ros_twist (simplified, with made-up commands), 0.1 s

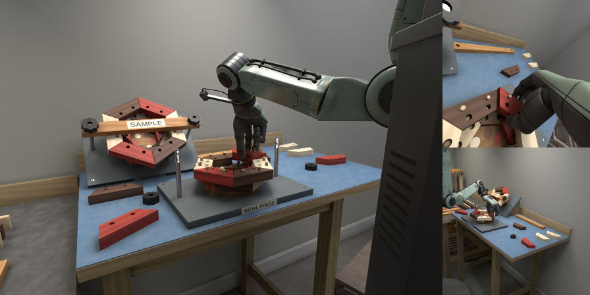R 384 299 101, 0 0 -100, 94 -35 0, 38, tips 20 27 148, 31 84 150, 9 84 150, -14 52 68. Base. Camera -355 251 281, 96 17 -22, 17 -99 -1

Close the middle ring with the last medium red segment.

twist: {linear: {x: -0.004, y: 0.002, z: -0.021}, angular: {x: 0.00, y: 0.00, z: 0.00}}
gripper: {position: 0.024}
thumb: {thumb_x: 0.000, thumb_y: 0.000, thumb_z: 0.000}
index: {index_x: 0.000, index_y: 0.000, index_z: 0.000}
middle: {middle_x: 0.000, middle_y: 0.000, middle_z: 0.000}
ring: {ring_x: 0.000, ring_y: 0.000, ring_z: 0.000}
cmd_vel: {linear: {x: 0.000, y: 0.000}, angular: {z: 0.00}}
